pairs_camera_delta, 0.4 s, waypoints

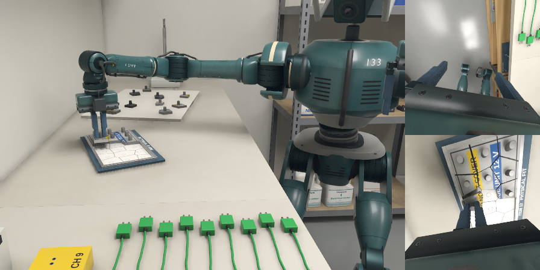R -303 -6 1083, 1 95 32, 90 -15 42, 11. L 398 -44 659, 0 95 31, -93 -11 34, 110. Base. Camera 391, 0 -95 -31

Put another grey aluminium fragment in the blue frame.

R: position x=+0 y=+6 z=+2 rotation rx=+0.0 ry=+0.1 rz=+0.0 grip=-11 | L: position x=+0 y=+0 z=+0 | base forward=-1 left=+0 turn_left=+0.0
